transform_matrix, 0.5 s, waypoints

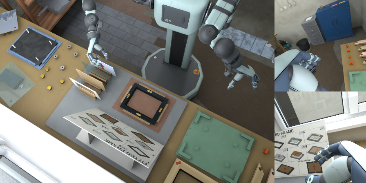R 497 -228 279, 30 85 -44, 93 -36 -5, 33, tips 13 16 105, 20 60 106, 5 63 105, -9 34 55. L 439 385 384, 38 18 -90, 43 -90 0, 81, tips 13 10 103, 18 -89 104, 3 -89 105, -11 -90 102. Base. Camera 934 213 1265, -33 -21 -92, -41 91 -6
right matrix: 0.202 0.933 0.297 0.497 0.395 -0.355 0.847 -0.228 0.896 -0.054 -0.440 0.279; gripper: 0.033; thumb: 0.013 0.016 0.105; index: 0.020 0.060 0.106; middle: 0.005 0.063 0.105; ring: -0.009 0.034 0.055
left matrix: 0.819 0.426 0.384 0.439 0.385 -0.905 0.183 0.385 0.425 -0.002 -0.905 0.384; gripper: 0.081; thumb: 0.013 0.010 0.103; index: 0.018 -0.089 0.104; middle: 0.003 -0.089 0.105; ring: -0.011 -0.090 0.102
base: 0.000 0.000 0.000

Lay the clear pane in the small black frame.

right matrix: 0.190 0.970 0.154 0.494 0.667 -0.243 0.705 -0.272 0.721 -0.031 -0.693 0.233; gripper: 0.022; thumb: 0.013 0.020 0.105; index: 0.021 0.059 0.106; middle: 0.005 0.059 0.105; ring: -0.008 0.034 0.055
left matrix: 0.819 0.426 0.385 0.439 0.382 -0.905 0.189 0.385 0.429 -0.007 -0.903 0.384
base: 0.000 -0.001 -0.001
